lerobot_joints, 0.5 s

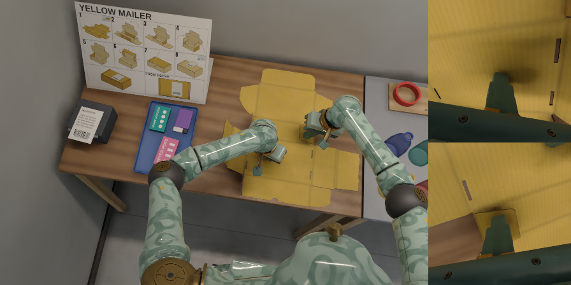R joints 69 9 -65 47 97 -90 58, 598 -72 36, 0 28 -96, 2 96 28, 0. L joints 64 19 -77 80 87 -85 60, 509 41 16, 7 -23 -97, 39 90 -19, 0. Torso joints 321. Base. Camera 87 168 1179, 36 5 -93, 15 -99 1
{"right_j1.pos": 69.0, "right_j2.pos": 9.3, "right_j3.pos": -65.1, "right_j4.pos": 47.0, "right_j5.pos": 97.2, "right_j6.pos": -90.0, "right_j7.pos": 58.3, "right_grip.pos": 0, "left_j1.pos": 63.9, "left_j2.pos": 19.5, "left_j3.pos": -77.0, "left_j4.pos": 80.1, "left_j5.pos": 87.2, "left_j6.pos": -85.2, "left_j7.pos": 59.9, "left_grip.pos": 0, "t1.pos": 320.6, "forward.pos": 0.0, "left.pos": 0.0, "turn_left.pos": 0.0}

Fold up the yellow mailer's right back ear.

{"right_j1.pos": 71.1, "right_j2.pos": 0.9, "right_j3.pos": -69.0, "right_j4.pos": 36.0, "right_j5.pos": 92.0, "right_j6.pos": -89.9, "right_j7.pos": 59.0, "right_grip.pos": 0, "left_j1.pos": 63.1, "left_j2.pos": 19.0, "left_j3.pos": -77.2, "left_j4.pos": 78.6, "left_j5.pos": 86.4, "left_j6.pos": -84.1, "left_j7.pos": 58.7, "left_grip.pos": 0, "t1.pos": 319.8, "forward.pos": 0.0, "left.pos": 0.0, "turn_left.pos": 0.0}
